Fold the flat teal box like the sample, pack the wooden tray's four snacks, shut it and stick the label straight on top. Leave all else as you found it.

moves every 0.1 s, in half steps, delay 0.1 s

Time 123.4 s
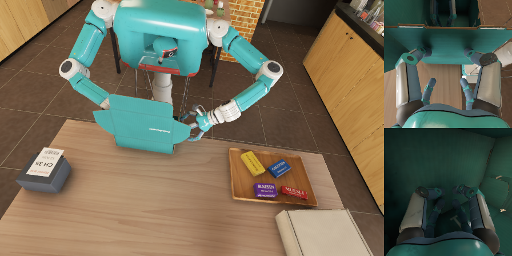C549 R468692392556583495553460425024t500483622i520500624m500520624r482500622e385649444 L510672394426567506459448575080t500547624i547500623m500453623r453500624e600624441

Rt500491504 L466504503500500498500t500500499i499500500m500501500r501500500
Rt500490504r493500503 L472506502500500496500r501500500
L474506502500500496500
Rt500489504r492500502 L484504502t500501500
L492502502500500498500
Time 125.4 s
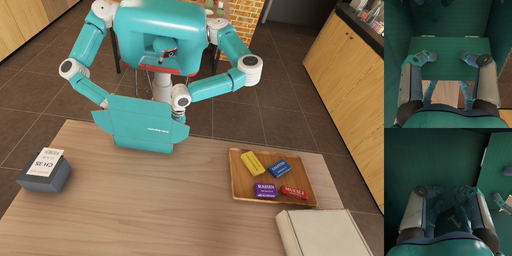C549 R468691392556583495553460426028t500479623i520500624m500520624r478500623e385649444 L499682395498600499436500577062t500538624i538500624m500463624r463500624e566608419

Rr496500502 L508540502t500493498i486500497m500510497r511500497
Rt500489504 L508538500m500505499r505500499
L506528500i494500499r501500500
L508518500t500499502i503500502m500497503r495500503
Rt500490503 L510514500t500500501i498500500m500500501r500500501
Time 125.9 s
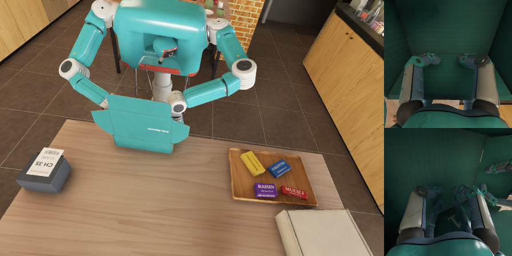C549 R468691392556583495553460426028t500479623i520500624m500520624r479500624e385649444 L500689395500600499436501577042t500530621i528500621m500474621r474500621e565612419

Rr497500501 L512514500t500492498i486500496m500512497r512500497
L512510498t500483493i472500488m500525488r526500488
Rt500491503 L514510498t500477489i465500481m500530483r531500482
L514508498t500479490i465500481m500526485r527500484
Rr498500501 L512506500502498498500i467500482m500523487r524500486
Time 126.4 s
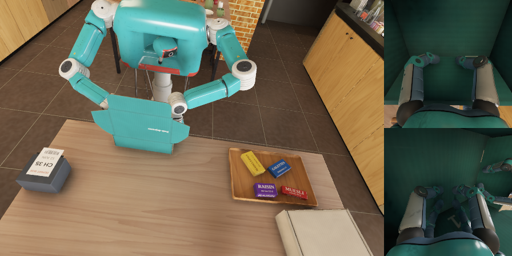C549 R468691392556583495553460426028t500479623i520500624m500520624r479500624e385649444 L501691395500600499436500577028t500523620i525500621m500482619r482500620e566613420

Rt500492503 L506502500t500490496i477500488m500516491r517500490
Lt500495498i483500491
L504500500m500514492
Rt500492503r498500501 L506500500r515500491
L508500500
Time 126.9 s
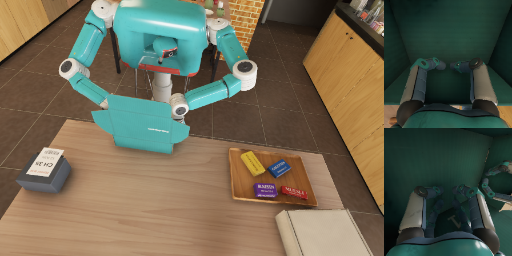C549 R468691392556583495553460425028t500480623i520500624m500520624r479500623e385649444 L502692395500600500436500577013t500515617i515500618m500488617r488500617e566613420

Rt500493503r499500501
hold
L506502500
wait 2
Rr498500501
hold
Rr498500501
Rt500493503r498500501
Rr498500500
hold
Rr497500500
L504510500
Rt500492503 L504520500
